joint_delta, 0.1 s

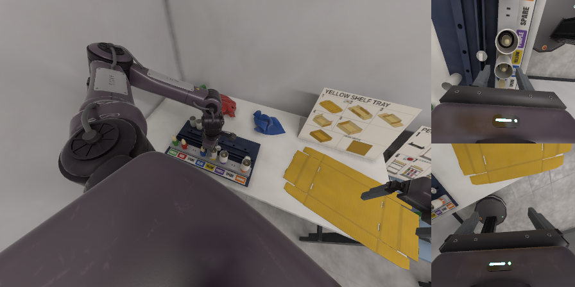R joints -46 134 50 112 -73 24 149, 452 -239 1140, 0 0 -100, 0 -100 0, 110. L joints 90 72 -118 117 -64 -13 64, 357 312 926, 0 0 -100, -93 -36 0, 56. Torso joints 843. Base. Head 44 57. Camera 106 49 1540, 39 38 -84, 69 -72 0

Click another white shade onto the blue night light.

R500501500500500500500500 L533522525501452532490500 B500500500 E499500
